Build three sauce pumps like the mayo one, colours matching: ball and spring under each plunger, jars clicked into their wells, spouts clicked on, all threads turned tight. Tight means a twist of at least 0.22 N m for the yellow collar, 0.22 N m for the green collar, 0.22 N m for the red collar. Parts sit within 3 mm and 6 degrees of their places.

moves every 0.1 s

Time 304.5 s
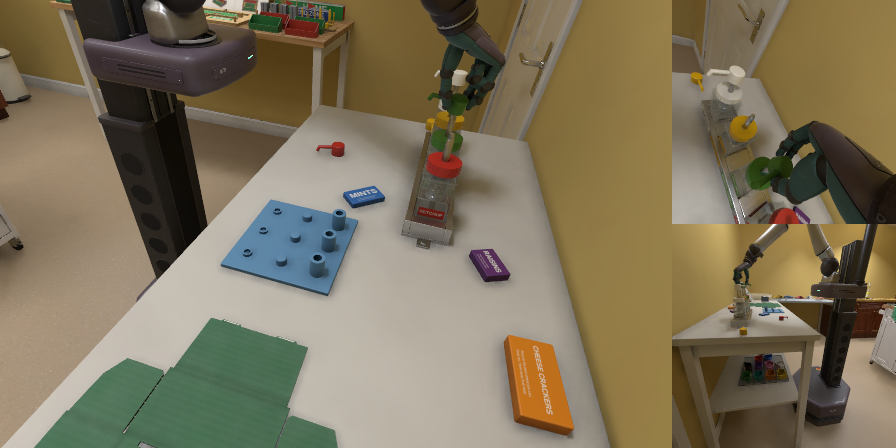C540 R560555410499600500594501534025t515525624i523564625m506566624r490543556l478542551e479454444

R499478500
R498481500
R499487500
hold
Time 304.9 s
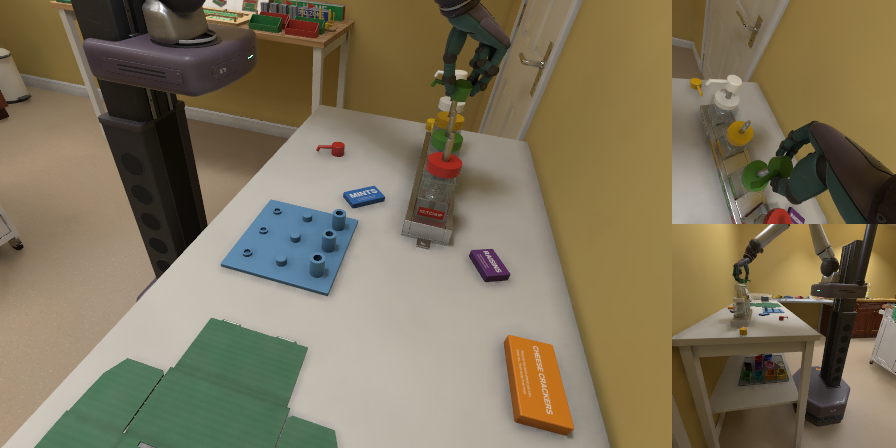C540 R560549411500600500594500534025t515526624i523564625m506566624r490543556l478542551e477452445

hold
hold
hold
R498508501500502500500
R498516501500503500500e508505502
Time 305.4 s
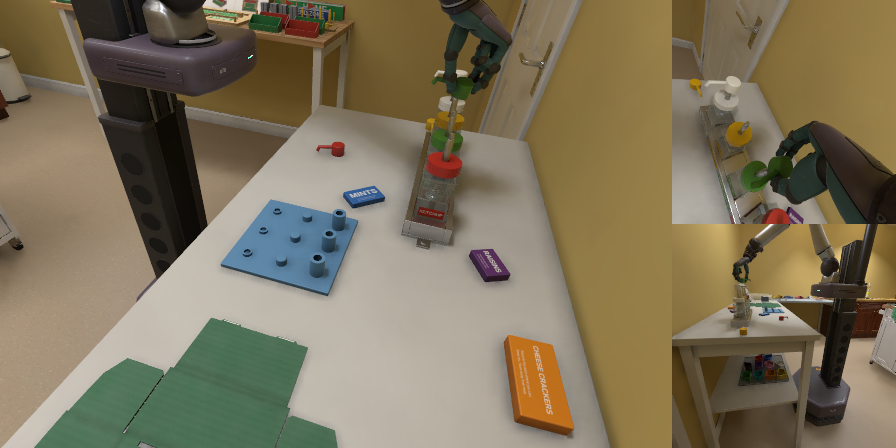C540 R561548411500600500594500534025t515526624i523564625m506566624r490543556l478542551e476452445

R499520501e509506501
R499518501
R499515501
R498513500
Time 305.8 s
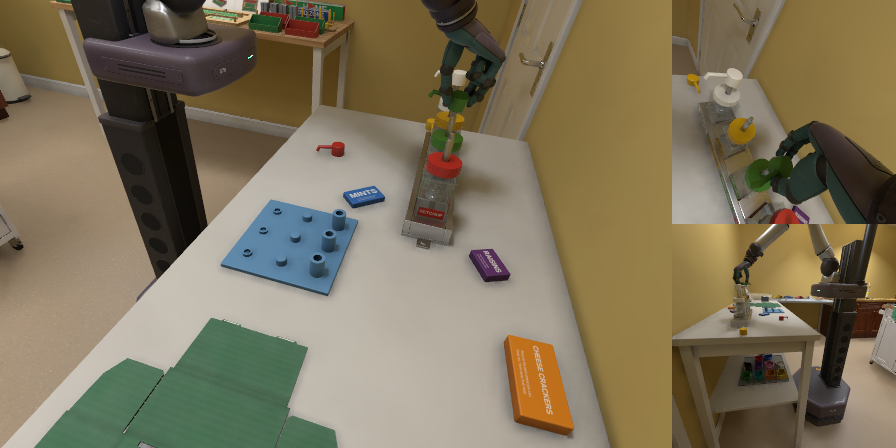C540 R561554411500600500595500532025t515526624i523564625m506566624r490543556l478542551e479453445

R499511500
R498512500
R499511499
hold
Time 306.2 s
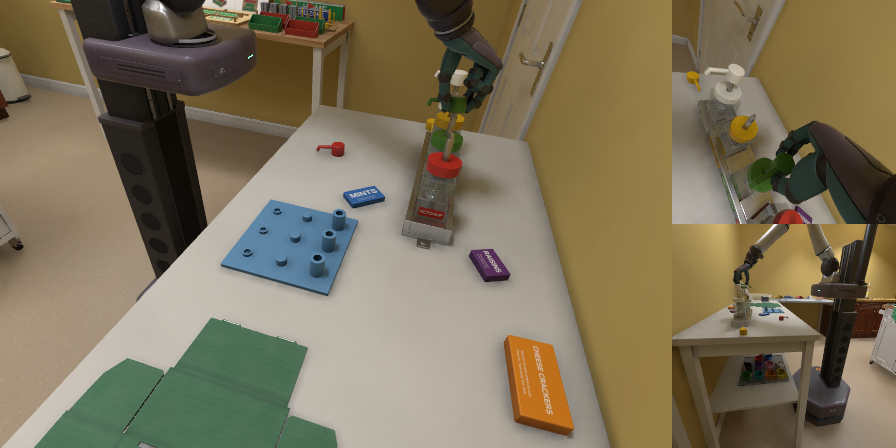C540 R560558411500600500595500532023t516527624i523564625m507566624r490543556l478542551e480454445

hold
hold
R498498500t500509498i499495499m500495499
R499497500t500503500i500498500m500498500
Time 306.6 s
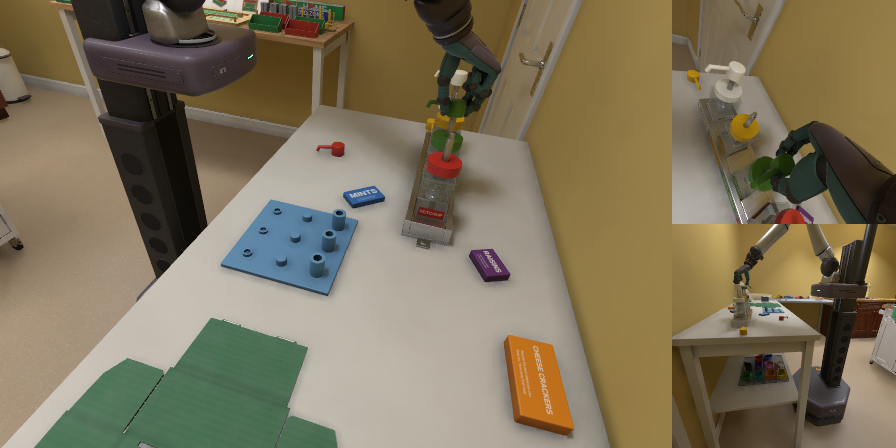C540 R560558411500600500595500532023t516527624i523564625m507566625r490543556l478542551e480455444

R499491499t500499500i500501500m500501500
R499485499t500497500i500503500m500503500
R498480498t500496500i500505500m500505500
R498478499501500500500t500494500i500508500m500506500r500500503l500498503
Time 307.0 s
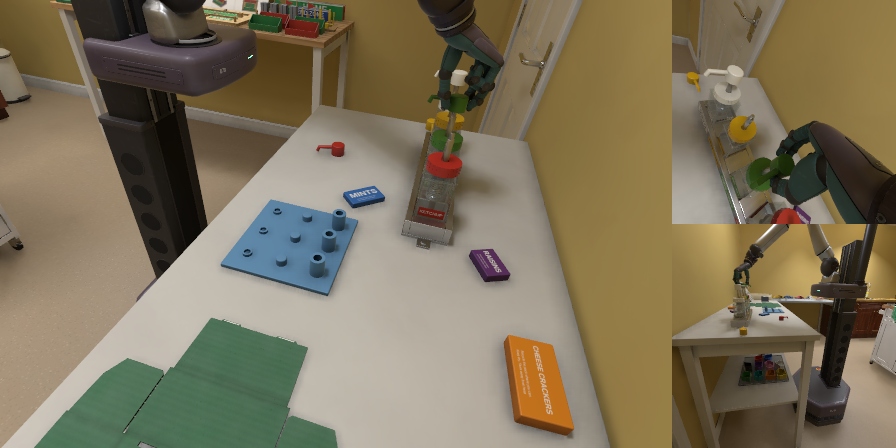C540 R560556411500600500595500532028t515524624i523567625m507568625r490543556l478542551e479453445

R498483499t500496500i500506500r500499504l500499503
Rr500498507l500499504
hold
Rr500500503l501498504
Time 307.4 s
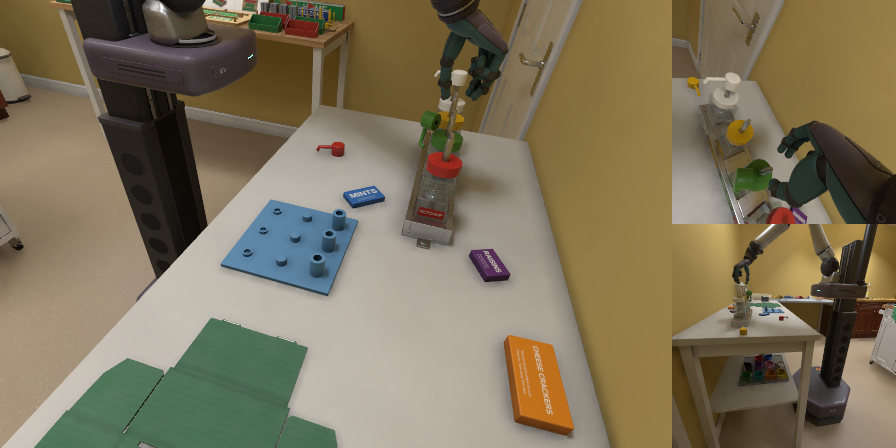C540 R560551411500600500595500532038t515520624i523573625m507573625r490541563l478541555e478452445

Rr500500502
Rr500500502l501499503
Rt500502500i500498500m500498500r500499502
Rt500512500i500489500m500489500
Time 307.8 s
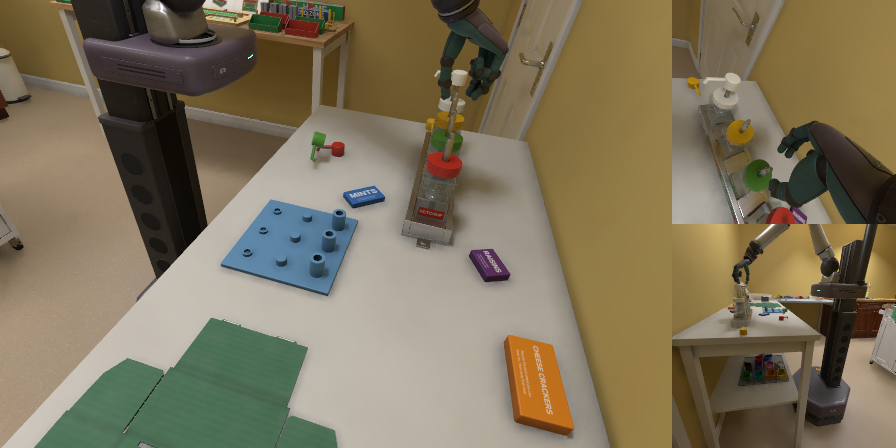C540 R560551411500600500595500532038t515520624i523573625m507573625r490541565l479539559e477452445

Ri500489500m500489500
Rt500511500i500488500m500488500
Rt500509500i500495500m500495500
Rt500502500i500495500m500495500
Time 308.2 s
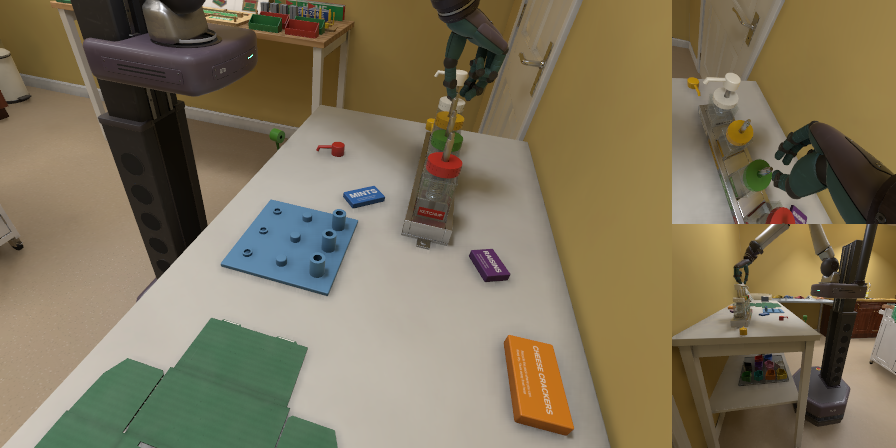C540 R560551411500600500595500532012t515533624i524560625m507560625r490540566l479539559e477452445

Rt500503500i500497500
Rt500504499i500496499m499497499
Rt499500500i500499500m500499500
Rt500507498i499496499m500496499
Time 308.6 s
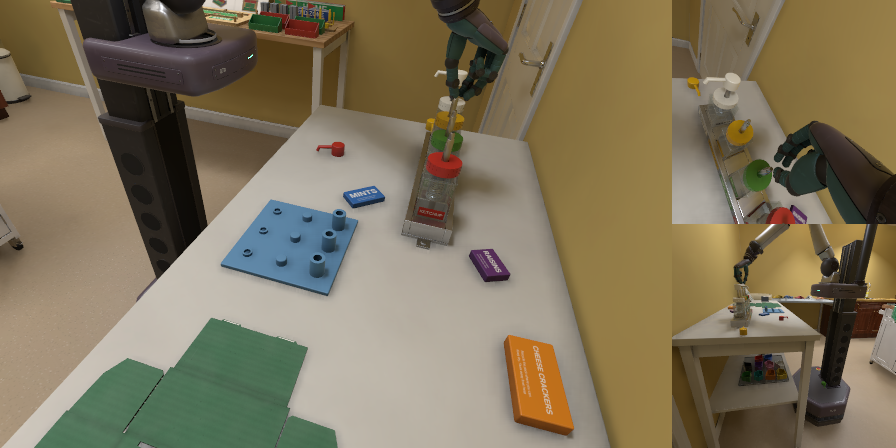C540 R560551411500600500595500532005t515537624i524556625m506557625r490540566l479539559e477452445

Rt500499501i500500501m500500501
R499501499t501508498i499496499m500497499
R499504499t500498501i501502500m500502500
R498507500m500501500
